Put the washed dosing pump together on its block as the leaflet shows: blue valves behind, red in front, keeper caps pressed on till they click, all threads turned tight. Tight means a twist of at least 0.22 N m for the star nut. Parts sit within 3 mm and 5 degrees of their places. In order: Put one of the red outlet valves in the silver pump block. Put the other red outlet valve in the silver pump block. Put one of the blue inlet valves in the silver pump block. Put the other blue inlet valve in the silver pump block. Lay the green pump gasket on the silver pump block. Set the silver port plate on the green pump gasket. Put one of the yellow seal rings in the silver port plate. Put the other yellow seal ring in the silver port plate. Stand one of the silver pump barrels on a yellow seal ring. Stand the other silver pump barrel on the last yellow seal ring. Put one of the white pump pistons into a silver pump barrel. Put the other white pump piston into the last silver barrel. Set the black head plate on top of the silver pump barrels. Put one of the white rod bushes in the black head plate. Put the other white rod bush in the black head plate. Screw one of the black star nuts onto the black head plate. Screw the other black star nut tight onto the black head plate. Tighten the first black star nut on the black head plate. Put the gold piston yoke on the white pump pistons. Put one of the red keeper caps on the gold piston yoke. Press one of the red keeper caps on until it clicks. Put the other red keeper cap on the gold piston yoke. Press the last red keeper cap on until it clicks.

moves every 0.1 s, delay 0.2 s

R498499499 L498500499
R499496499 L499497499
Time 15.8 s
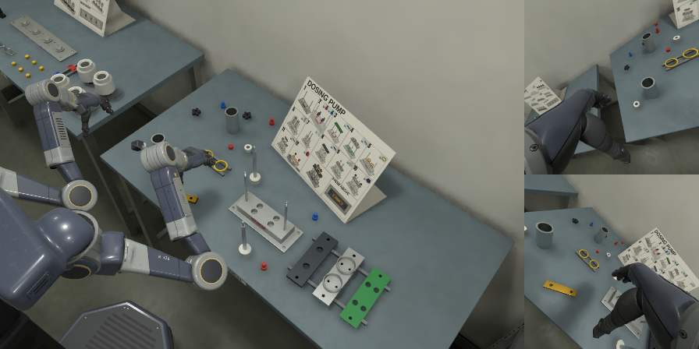C552 R447757453500600500550500587096t515488623i521606624m504606625r487607622l472604602e463749371 L367755506500600500450500413096t515512623i521394624m504394625r487393622l472396602e371749427

R499489500e500490501 L499489500e500490501
R498482500e500482500 L499481500e500481501
R498478499e500478500 L498478499e500478500
R498480499e499481500 L498481499e499481500
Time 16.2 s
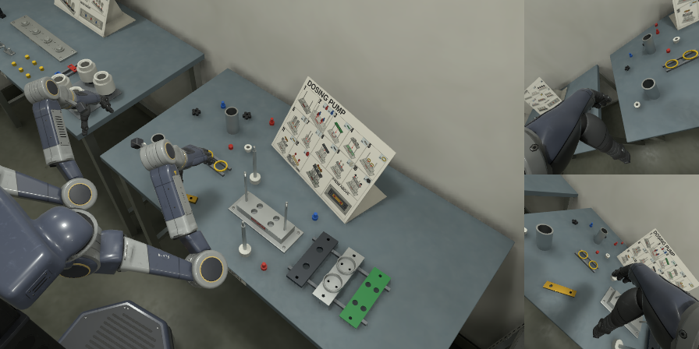C552 R447754453500600500550500587096t515488623i521606624m504606625r487607622l472604602e463747371 L367752506500600500450500413096t515512623i521394624m504394625r487393622l472396602e371747428

R499486500e499486500 L498486499e499486500
Le500494500
R499499499
hold
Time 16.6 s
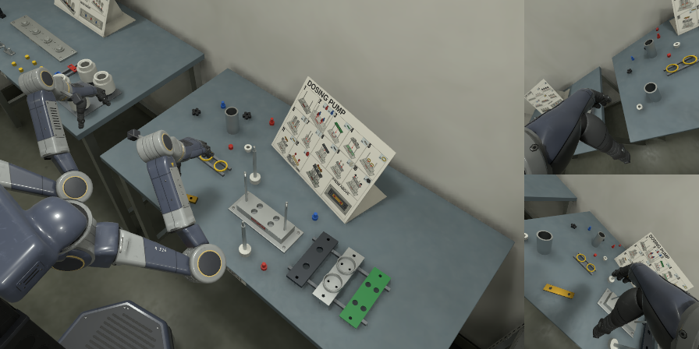C552 R447747453500600500550500587096t515488623i521606624m504606625r487607622l472604602e463739371 L367745506500600500450500413096t515512623i521394624m504394625r487393622l472396602e371739427

L499499500
hold
hold
R498499500 L499498501501500499500
L500494503502501499500
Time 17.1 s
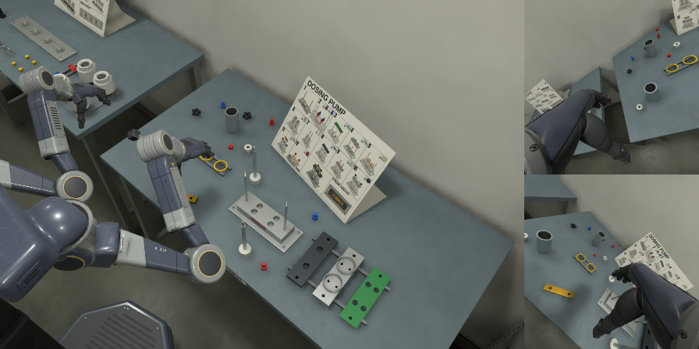C552 R447747453500600500550500587096t515488623i521606624m504606625r487607622l472604602e463739371 L367745506500600500450500413096t515512623i521394624m504394625r487393622l472396602e371739427

L502490506503503498500e499499509
L504486509505504497500e497500513
L505481512506505497500e496500516
L506476514508506496500e496498520
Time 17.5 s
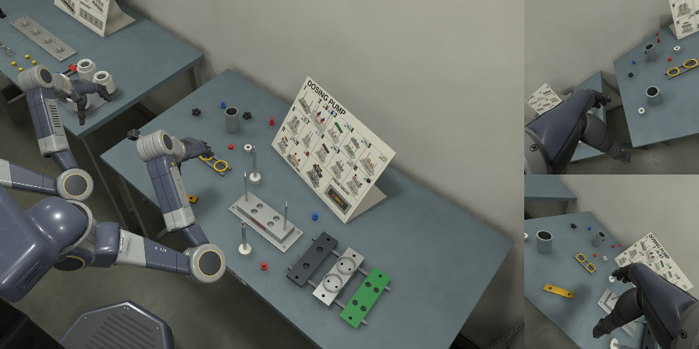C552 R447747453500600500550500587096t515488623i521606624m504606625r487607622l472604602e463738371 L368742508502600503448504415096t515512623i521394624m504394625r487393622l472396602e371739429

L506472516509507496500e495498522
L506469517511509496500e493499525
L507466517512510496500e490499528
L506464516513511497500e488499531
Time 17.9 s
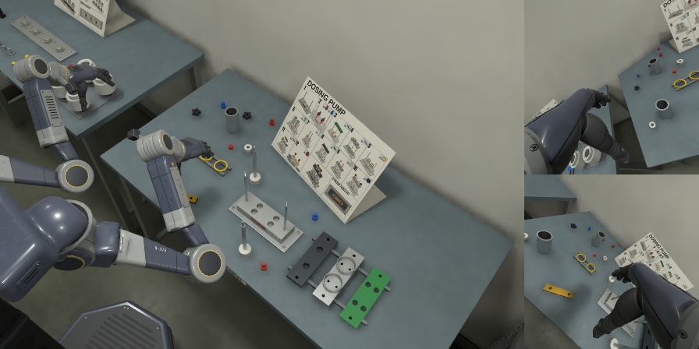C552 R447747453500600500550500587096t515488623i521606624m504606625r487607622l472604602e463738371 L371733514507599513441515420096t515512623i521394624m504394625r487393622l472396602e369738437

L505462514514513499500e485498533
L504463513515514501500e481498534
L503465511515515503500e477497535
L502468508514516505500e474497536
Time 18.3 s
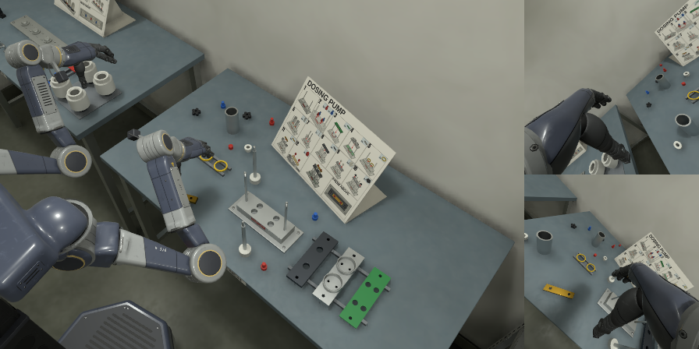C552 R447747453500600500550500587096t515488623i521606624m504606625r487607622l472604602e463739371 L375715523514593533428532439096t515512623i521394624m504394625r487393622l472396602e364737450

L500473506513516506500e469497536
L498480504512516509500e464497535
L496487503511516511500e460497533
L495493501510515512500e457498529
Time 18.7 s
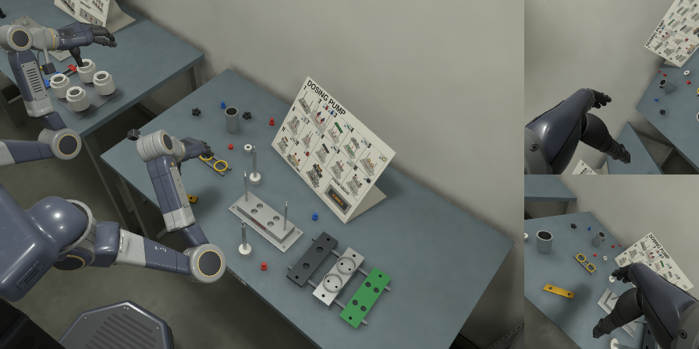C552 R447747453500600500550500587096t515488623i521606624m504606625r487607622l472604602e463738371 L377702527516586548413535465096t515512623i521394624m504394625r487393622l472396602e353736466

L495498500508512510500e456499524
L494500499507507507500e454500520
L489497501505501503500e450496519
L481492503502495499500e448492517
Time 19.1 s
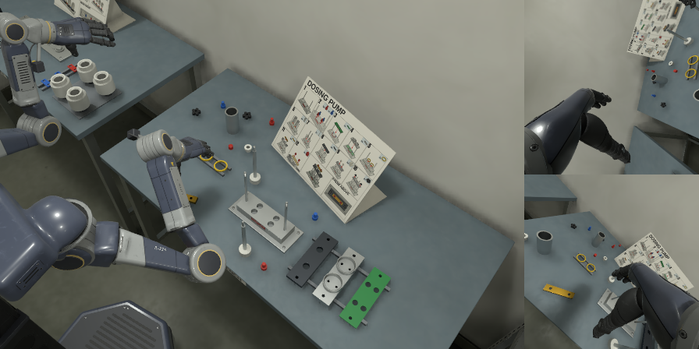C552 R446747453500600500550500587096t515488623i521606624m504606625r487607622l472604602e462738371 L375700528511581557403522487096t515512623i521394624m504394625r487393622l472396602e335734479

L474490504499491496500e446487514
L471492504497490495500e444485510
L470497503495490495500e444484505
L470502501493490496500e445484500
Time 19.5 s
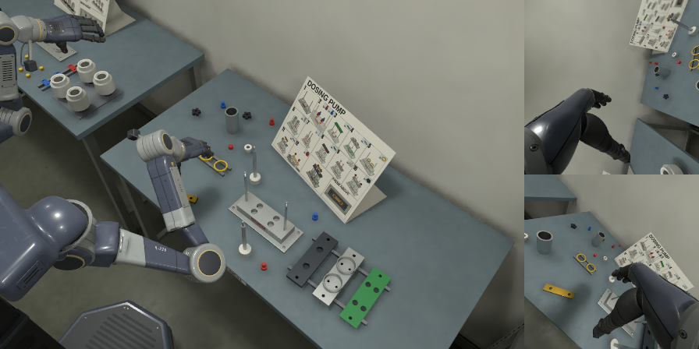C552 R446747453500600500550500587096t515488623i521606624m504606625r487607622l472604602e463738371 L366697530507580559405524479096t515512623i521394624m504394625r487393622l472396602e312731487

L470508500492489497500e448483495
L470513499491489497500e447484489
L469516498489488497500e451485486
L468519496488488497500e455485483
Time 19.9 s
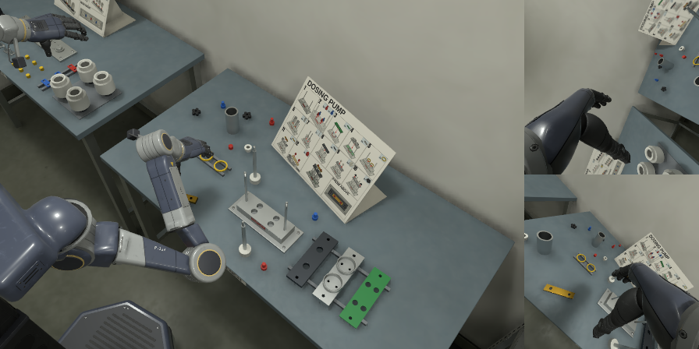C552 R446747453500600500550500587096t515488623i521606624m504606625r487607622l472604602e463738371 L355699531503585553410525464096t515512623i521394624m504394625r487393622l472396602e288724487

L469521495488488498500e458485481
L469522495487487498500e462485479
L470522494487487497500e466486478
L471522492488487497500e468488476
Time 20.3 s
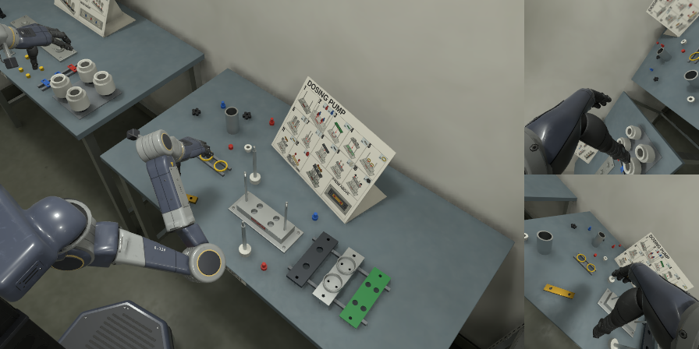C552 R446747453500600500550500587096t515488623i521606624m504606625r487607622l472604602e463739371 L340709529497594535421519442096t515512623i521394624m504394625r487393622l472396602e267718480

L473521491488488497500e473489477
L475519491489488497500e478489479
L478517491490489497500e482491481
L481514491491490497500e484492482
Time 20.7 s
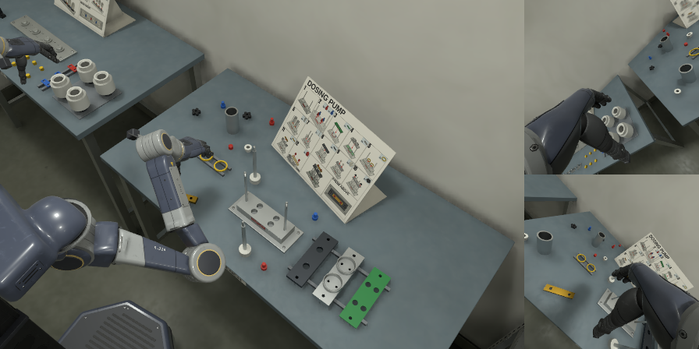C552 R446747453500600500550500587096t515488623i521606624m504606625r487607622l472604602e463738371 L327719525497599516434510425096t515512623i521394624m504394625r487393622l472396602e253712469

L484512492493492498500e489493486
L487510493494493498500e492495489
L490507494496495499500e492495490
L493504496497497499500e497496495
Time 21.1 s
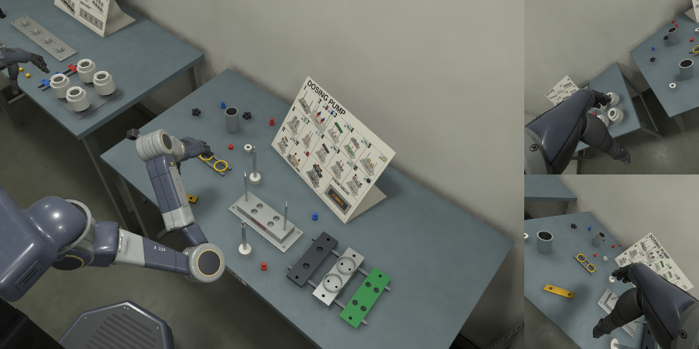C552 R446747453500600500550500587096t515488623i521606624m504606625r487607622l472604602e463738371 L319725522499600504446502416096t515512623i521394624m504394625r487393622l472396602e246709461

hold
L499500499500499500500
hold
hold
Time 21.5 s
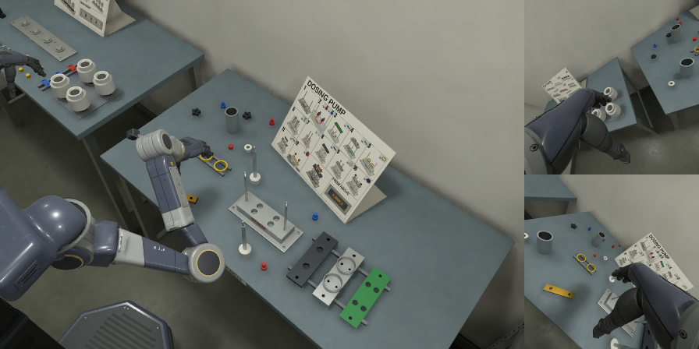C552 R446747453500600500550500587096t515488623i521606624m504606625r487607622l472604602e462738371 L317727521500600500450500414096t515512623i521394624m504394625r487393622l472396602e244707458

L500499498
hold
R502501496
R507505492
R514510486
R522515479500501500500
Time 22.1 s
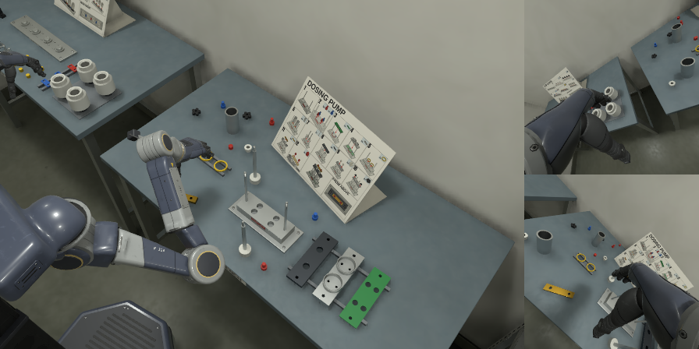C552 R447747452500600500550500587096t515488623i521606624m504606625r487607622l472604602e462739370 L317727521500600500450500413096t515512623i521394624m504394625r487393622l472396602e244708458

R528520473
R531523469e482518458
R533524467500501500500e478517458
R534524467e475516463
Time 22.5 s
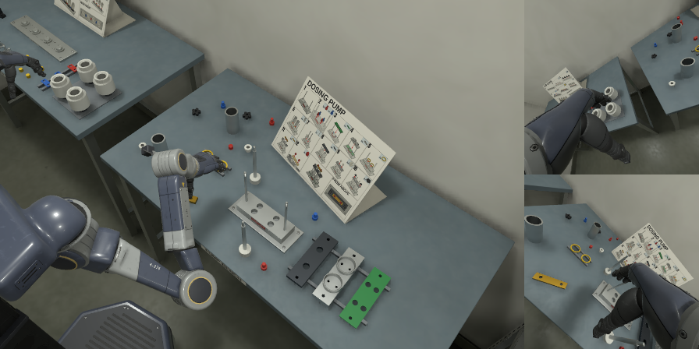C552 R457755443500600500551500586096t515488623i521606624m504606625r487607622l472604602e457745358 L317727521500600500450500413096t515512623i521394624m504394625r487393622l472396602e244708458

R533524468e473514468
R533524468500501499500e474511472
R533524468e476509477
R533524468500501500500e479507481
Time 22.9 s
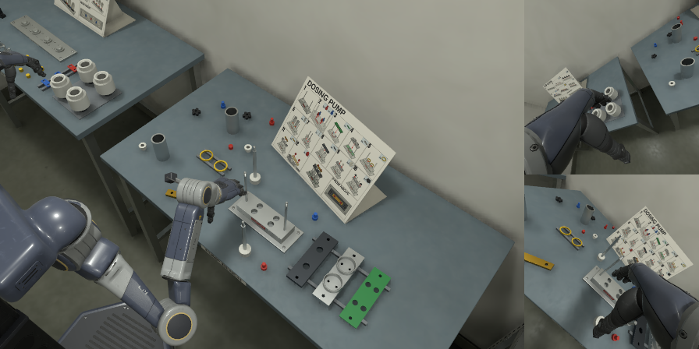C552 R470764431499600500551500586096t515488623i521606624m504606625r487607622l472604602e447752341 L317727520500600500450500413096t515512623i521394624m504394625r487393622l472396602e244708458

R534524468e482505485
R534524468500501500500e485504488
R532523469e488502490
R529521471500501499500e492500492
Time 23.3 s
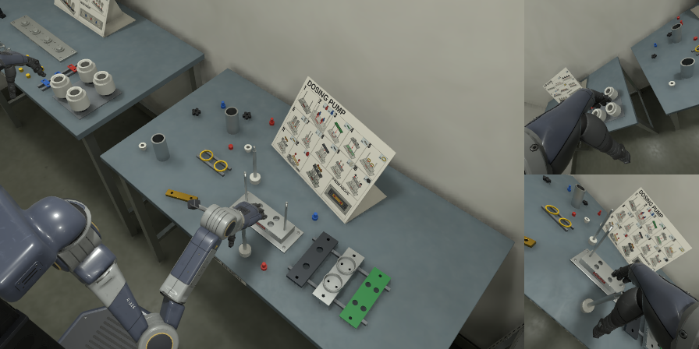C552 R486776415500600500553500585096t515488623i521606624m504606625r487607622l472604602e437755333 L317727521500600500450500413096t515512623i521394624m504394625r487393622l472396602e244708458

R524517476500501499500
R517512483500501500500
R510507490
hold
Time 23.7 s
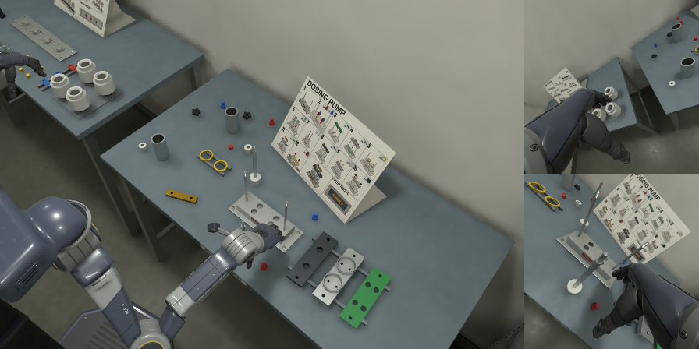C552 R498785404500600500554500584096t515488623i521606624m504606625r487607622l472604602e433755329 L317727520500600500450500413096t515512623i521394624m504394625r487393622l472396602e244708458

hold
R499499499
hold
hold
Ri501500500r500494501l500499500
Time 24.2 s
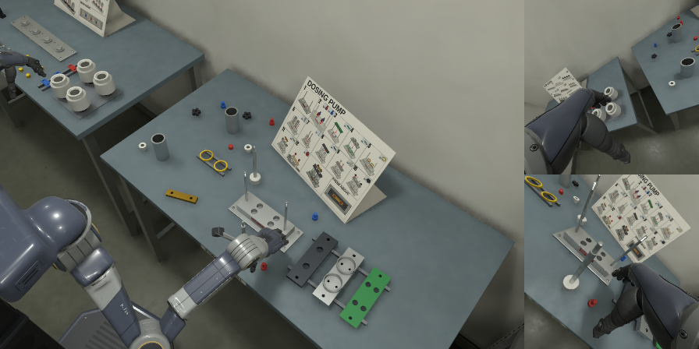C552 R500786403500600500554500584096t515488623i521606624m504606625r487607622l472604602e433755329 L317727521500600500450500413096t515512623i521394624m504394625r487393622l472396602e244708459

Ri502500500m501500500r500467498l502482507
Rm502500500r502439474l505451500
Ri502500500m502500500r502446453l507438474
Rr504472453l505458454
Rr502494474l503487462
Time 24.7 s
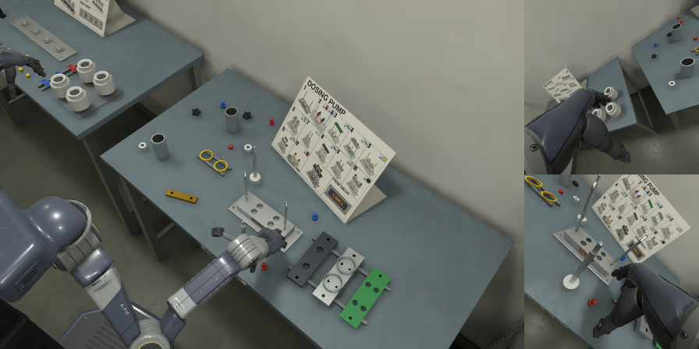C552 R500786403500600500554500584096t515488623i523605624m505606625r486568617l473581609e433755329 L317727521500600500450500413096t515512623i521394624m504394625r487393622l472396602e244708459

Rr500499492l501500483
Rr500500494l501500494
Rl500500496
Rl500500498 Li501500500r500507501l500501500
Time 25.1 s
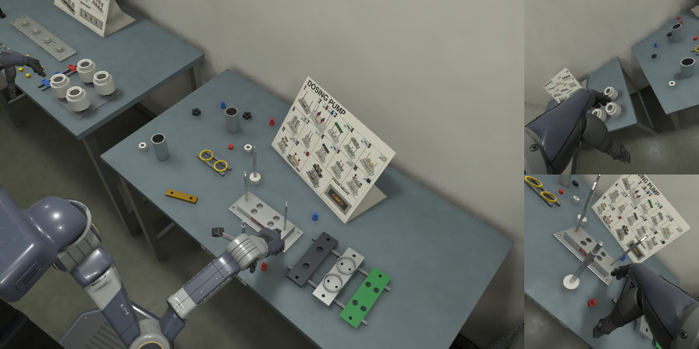C552 R500786403500600500554500584096t515488623i524605624m506606625r490540570l479539563e433755329 L317727521500600500450500413096t515512623i521394624m504394625r487393622l472396602e244708459

Rl500500499 Li502500500m501500500r500533498l502518507
Lm502500500r502561474l505549500
Li502500500r502554453l507562474
Lr504529453l505542454
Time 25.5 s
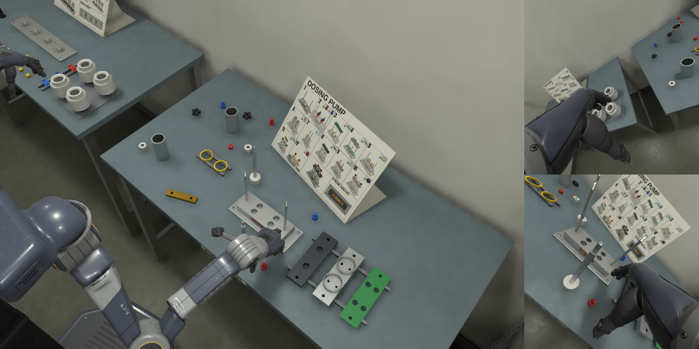C552 R500786403500600500554500584096t515488623i524605624m506606625r490540566l479539560e433755329 L317727521500600500450500413096t515512623i522395624m504394625r487406623l472401605e244708459

Lr501506474l503513462
Ll501500483
Lr500500495l501500494
R500503499t500507501i500490501m500492500 Lt500493501i500510501m500508500r500499496l500500496
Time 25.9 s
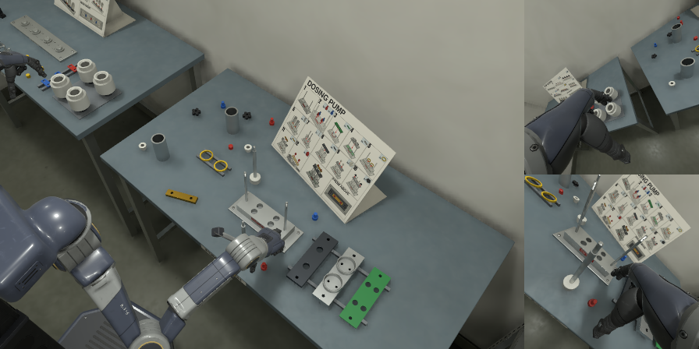C552 R500786403500600500554500584096t515488623i524605624m506606625r490540566l479539560e433755329 L317727521500600500450500413096t515512623i524395624m506394625r490460572l478462566e244708458

R500510499t500512501i500485501m500488500 Lt500488501i500515501m500512500
R499516499t500512501i500487500m500488500 Lt500488501i500513500m500512500
R499517500t500512500i500489500m500488500 Lt500488500i500511500m500512500
R499513500t500513500i500488500m500488500 Lt500487500i500512500m500512500
